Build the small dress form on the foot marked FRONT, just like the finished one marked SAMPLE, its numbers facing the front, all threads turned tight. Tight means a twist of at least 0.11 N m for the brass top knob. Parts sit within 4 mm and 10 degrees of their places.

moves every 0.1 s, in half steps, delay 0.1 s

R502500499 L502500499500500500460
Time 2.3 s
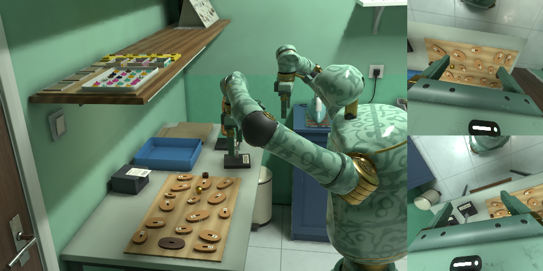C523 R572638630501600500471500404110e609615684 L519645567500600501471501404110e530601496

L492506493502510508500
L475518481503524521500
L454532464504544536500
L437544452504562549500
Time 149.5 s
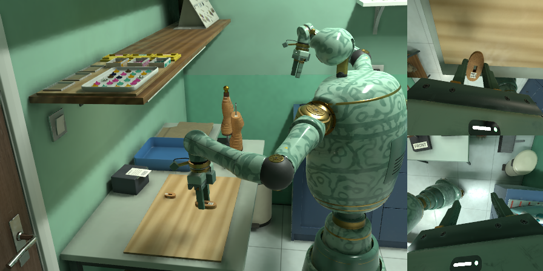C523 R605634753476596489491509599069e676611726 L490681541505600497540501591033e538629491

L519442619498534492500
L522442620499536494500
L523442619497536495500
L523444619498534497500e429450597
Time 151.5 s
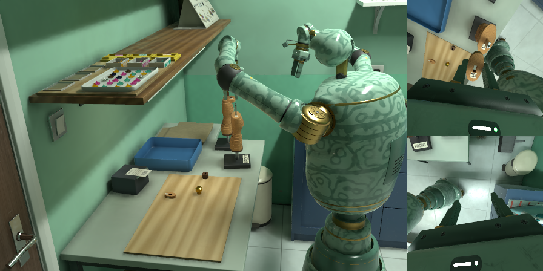C523 R605634753476596489491509599069e675611726 L522632666500600497600500504033e518591597

L512518544505512501500
L505532516
L499528498
L498516492
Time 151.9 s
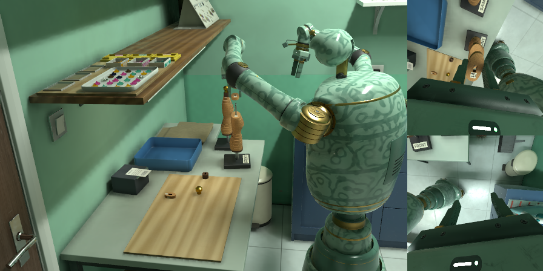C523 R605634753476596489491509599069e675611726 L526635677500600500600500494033e524594606

L499508494
L501504497
hold
hold
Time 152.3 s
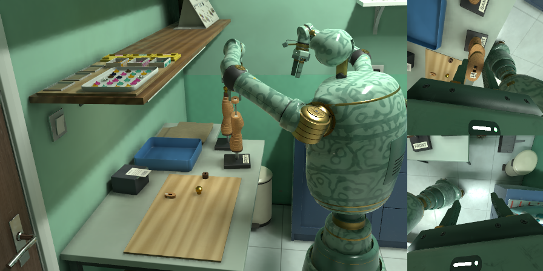C523 R605634753476596489491509599069e676611726 L526637676500600500600500494033e522595605

L502500492
L504504486
L503512489
L501520495
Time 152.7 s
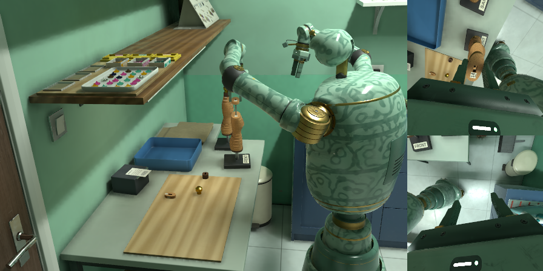C523 R605634753476596489491509599069e676611726 L526638675499600500600501494033e521595604

L502526499
L502528499
L500534500
L500544500
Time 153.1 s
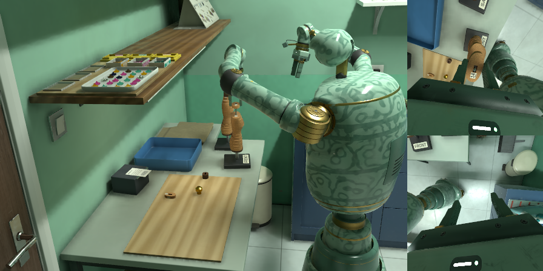C523 R605634753476596489491509599069e676611726 L526644675499600500600501495034e519598603

L500544500
L500534500500500500513
L500518500
hold
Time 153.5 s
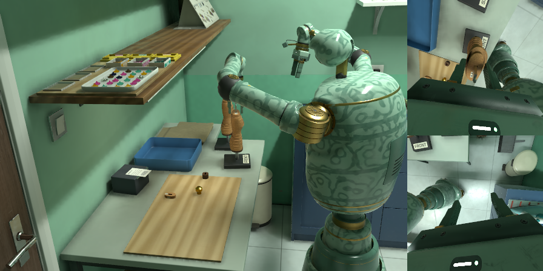C523 R605634753476596489491509599069e675611726 L526652675500600500600500495047e517603603

hold
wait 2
L500484479
L498468457e479490461
L496454438502500499500
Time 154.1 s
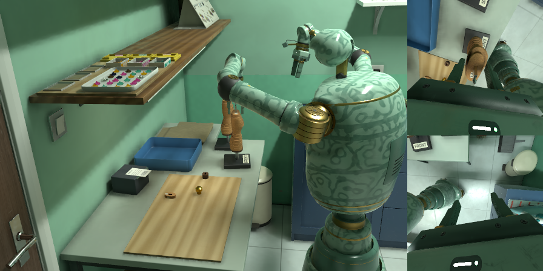C523 R605634753476596489491510599069e676611726 L526651674500600500600500495047e516603602

L491452426
L478470427502502499500
L462496432502506499500
L441528430502510499500
